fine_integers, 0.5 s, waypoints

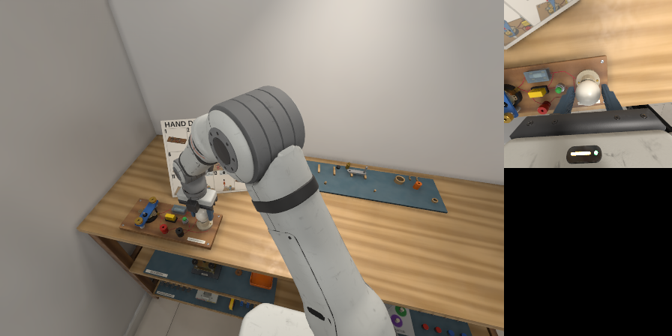R 384 430 78, 0 0 -100, -3 -100 0, 51. Base. Camera 3 169 730, 69 16 -71, 23 -97 0
38400,43036,7794,-31401,487,15,5077,0,0,0

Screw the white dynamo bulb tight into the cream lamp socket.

38436,43067,7853,-31408,464,19,4777,1,1,0
